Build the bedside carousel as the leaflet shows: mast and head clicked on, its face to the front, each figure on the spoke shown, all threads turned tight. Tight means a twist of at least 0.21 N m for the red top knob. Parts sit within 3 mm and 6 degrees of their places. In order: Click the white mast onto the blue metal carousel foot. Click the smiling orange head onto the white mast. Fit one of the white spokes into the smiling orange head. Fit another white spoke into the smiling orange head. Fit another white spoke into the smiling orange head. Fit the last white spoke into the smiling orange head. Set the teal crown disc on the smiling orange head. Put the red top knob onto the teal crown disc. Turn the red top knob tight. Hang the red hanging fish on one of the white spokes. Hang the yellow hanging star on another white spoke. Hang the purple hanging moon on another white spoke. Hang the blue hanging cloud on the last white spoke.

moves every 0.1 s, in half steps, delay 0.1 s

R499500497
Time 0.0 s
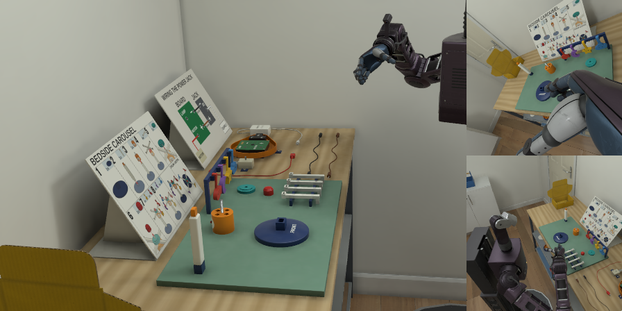C520 R591589669506525403406534503080t513490603i518589604m503590605r489590602l476588586e645613751

B500502502
B501505509
B502511518
B503517527
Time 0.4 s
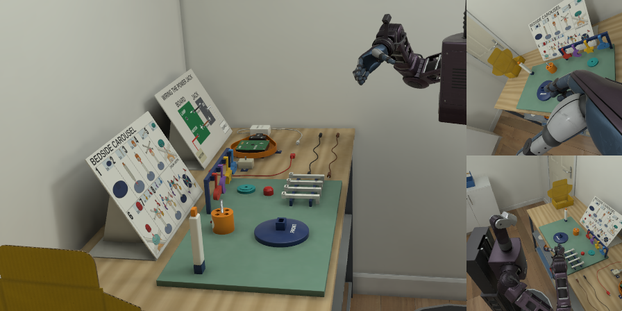C520 R590589668507525403406534502080t513490603i518589604m503590605r489590602l476588586e643613750

B504523535
B505527544
B506532552
B506537558
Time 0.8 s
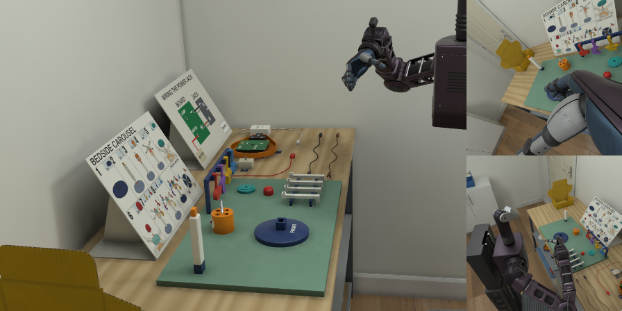C520 R579589651519525405406534490080t513490603i518589604m503590605r489590602l476588586e625613741

B506540563
B506544570
B506547575
B507549578
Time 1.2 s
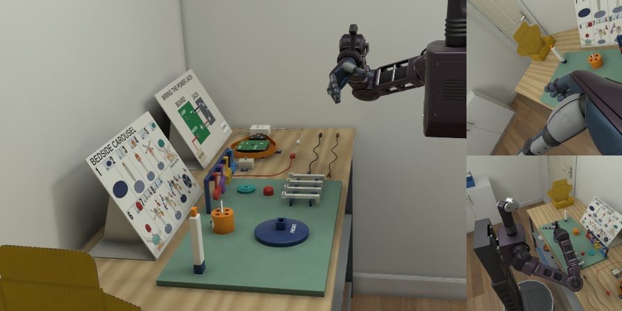C520 R566589622537525411410534472080t513490603i518589604m503590605r489590602l476588586e595613720

B507551580
B507552582
B507552583
B507552582
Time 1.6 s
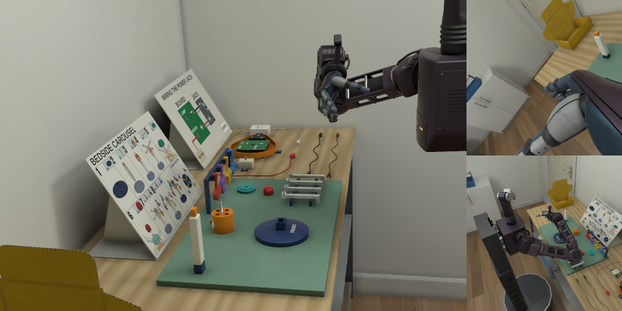C520 R559589583558525422420534451080t513490603i518589604m503590605r489590602l476588586e563613686

B507551581
B507549579
B506547575
B506545570
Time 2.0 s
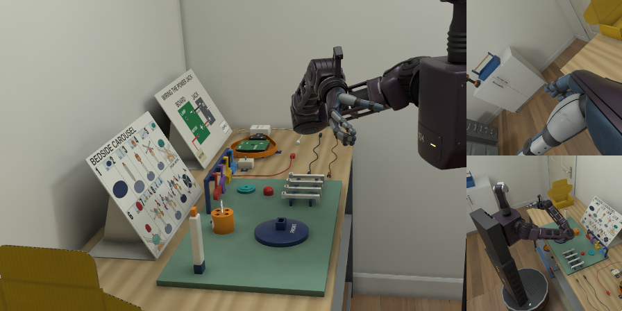C520 R561589543575525438434534433080t513490603i518589604m503590605r489590602l476588586e540613644

B506542566
B506538560
B505533553
B505528546
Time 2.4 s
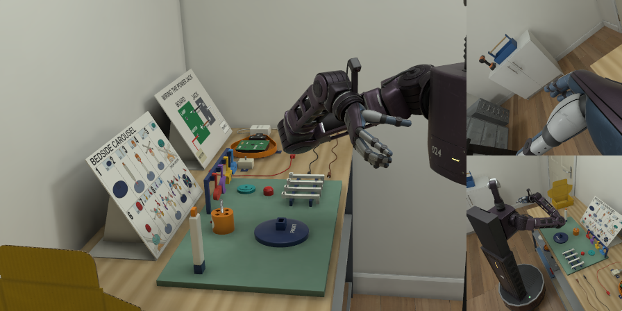C520 R569589513585525454448534422080t513490603i518589604m503590605r489590602l476588586e530613606

B504524539
B504519530
B503514521
B501508512
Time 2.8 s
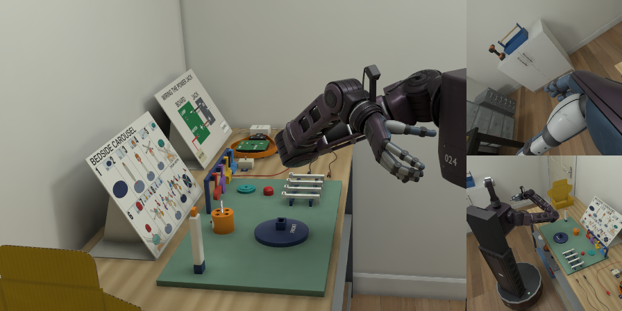C520 R576589498589525463456534417080t513490603i518589604m503590605r489590602l476588586e527613584

hold
hold
hold
hold
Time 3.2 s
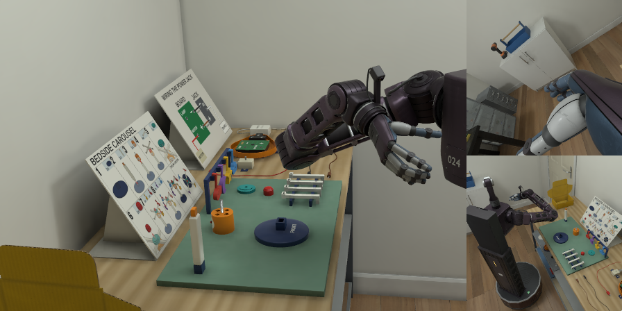C520 R578589496590525464457534416080t513490603i518589604m503590605r489590602l476588586e527613579

hold
hold
hold
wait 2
Ri501500500r500487501l500496502
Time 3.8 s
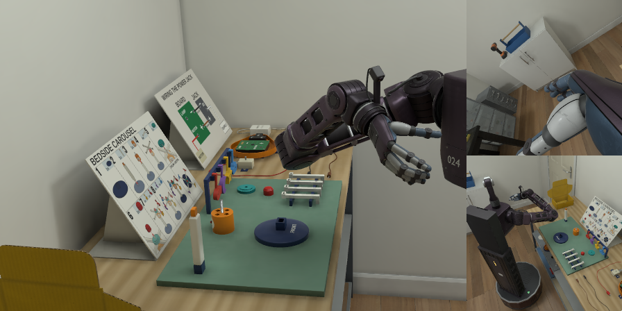C520 R578589495590525464457534416080t513490603i518589604m503590605r489590602l476588586e527613579

Ri502500500m501500500r500463494l502476506
Rm502500500r502448471l505451493
Rr502461456l506451469
Rr502485465l504474462
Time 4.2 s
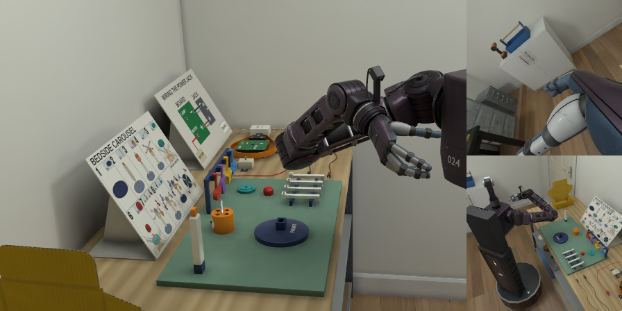C520 R578589495590525464457534416080t513490603i520589604m505590605r490541584l479547586e527613579

Rr501497485l501495473
Rr500500497
Rt500503501i500496501m500496500r500500496l500500496
R503498499503500492500t500509502i500493502l500500498
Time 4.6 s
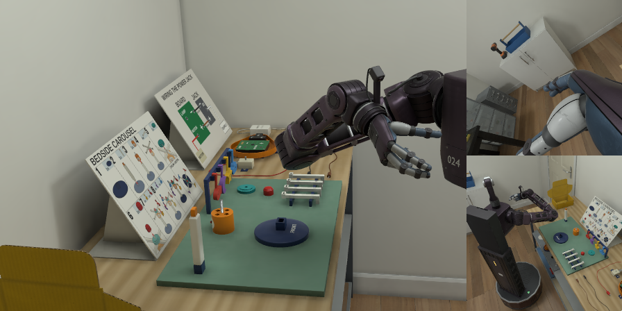C520 R578589495590525464457534416080t513489603i520589604m505589605r492534559l482533551e527613579

R501496498508502484500t500502501i500496501m500498500
R499494497515506467500t500504500i500496500m500495500
R498490496523508451500t500510502i500496501m500494501r500500499l500500499
R492488497531510436500t500502500i500500499m500498500l501500500
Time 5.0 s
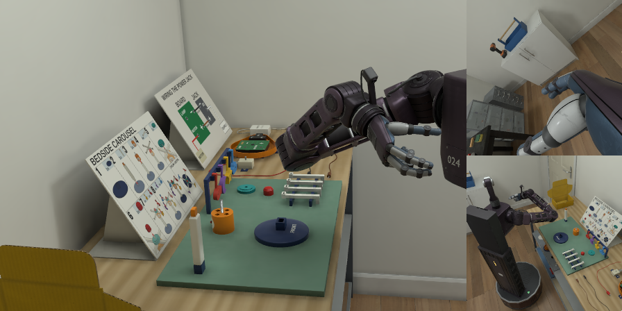C520 R578587495592512463462547420074t513496605i520582606m505584605r492534556l482533550e528614580

R484484494535512427500t500506499i500494499m500492499
R477482492537516424500t500505498i500492499m500496499l500500501
R471484490538516422500t500504499m500493500
R463486487539518420500t500505500i500494500m500495500
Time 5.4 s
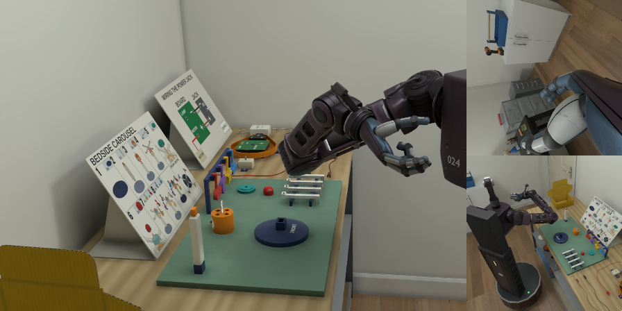C520 R573583494584474453489578438059t513504604i520574605m505577605r492534555l482533550e529617581

R456488487539520420500t500506500i500494500m500492500
R448490487539520418500i500494500m500495500
R444492486537520416500t500505500i500495500m500495500
R435498485537522416500t500505500m500495500
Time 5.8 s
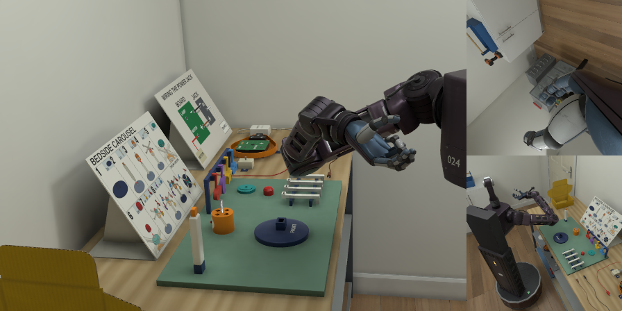C520 R562579491552448432533586460046t513510604i520567605m505569605r492534555l482533550e531619585

R430502489536522418500t500509500i500496500l500500499
R426508491533522416500t500501500i500499500m500498500
R421514492532524413500t500510498i500494499m500495499
R417520497530524412500t500498500i500501500m500499500r500500501l501500500
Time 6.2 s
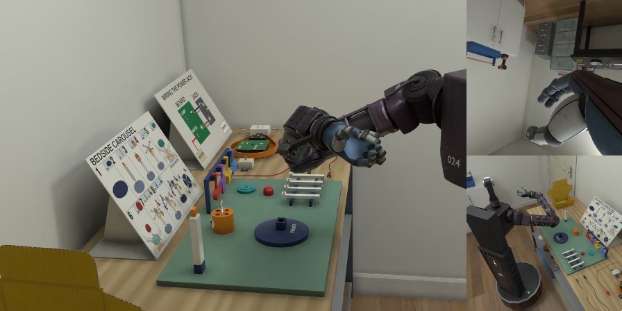C520 R545580489507448415574560470036t513516604i520564605m505565605r492534555l482533550e532619590

R414522502526526414500m500501500
R413530507525526413500m500502501
R412534513522528414500
R413538519520530412500
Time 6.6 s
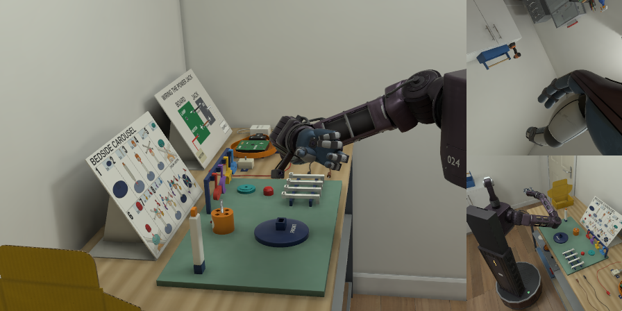C520 R525587490465475410591512461037t513515604i520565605m505565605r492534556l482533550e533617597

R411542525516530412500
R412546530511532411500
R413550536509534412500
R417552545506538412500
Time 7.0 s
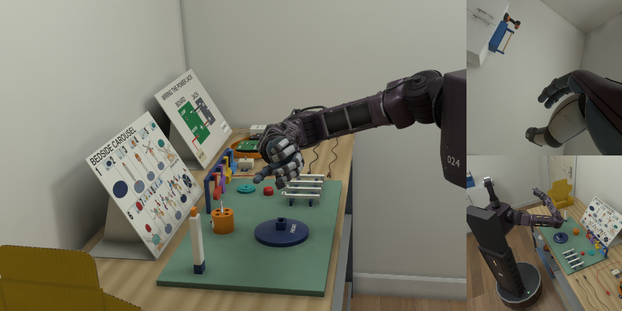C520 R506597496442514420572462441037t513514604i520565605m505565605r492534556l482533550e533610606

R420556550503538413500
R425558558500540413500
R429560563498542417500
R433560571494546419500
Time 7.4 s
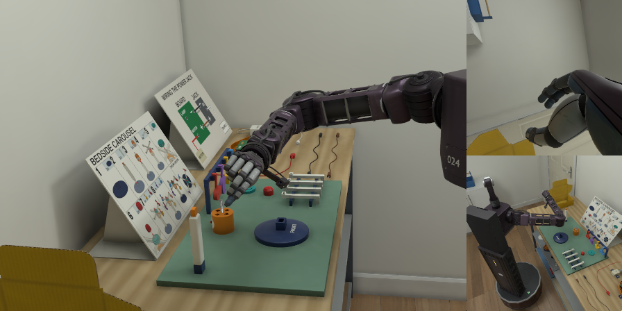C520 R489610508443552436519433428037t513514604i520565605m505565605r492534556l482533550e534601613

R436562577491550420500
R443562582488552422500
R448562585486554423500
R456562591484558427500
